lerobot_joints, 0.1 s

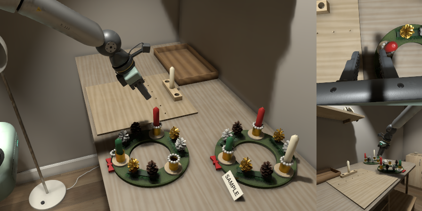R joints -3 17 -2 110 -1 24 3, 605 17 1058, 48 0 -88, 0 -100 0, 33. Torso joints 539. Camera 387 -767 1572, 26 78 -57, 94 -33 -1
{"j1.pos": -3.5, "j2.pos": 17.3, "j3.pos": -1.6, "j4.pos": 109.8, "j5.pos": -0.8, "j6.pos": 24.4, "j7.pos": 2.6, "grip.pos": 30, "t1.pos": 538.9}

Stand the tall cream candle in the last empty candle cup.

{"j1.pos": -10.4, "j2.pos": 20.7, "j3.pos": -3.8, "j4.pos": 104.5, "j5.pos": -4.3, "j6.pos": 26.7, "j7.pos": 10.5, "grip.pos": 30, "t1.pos": 538.9}
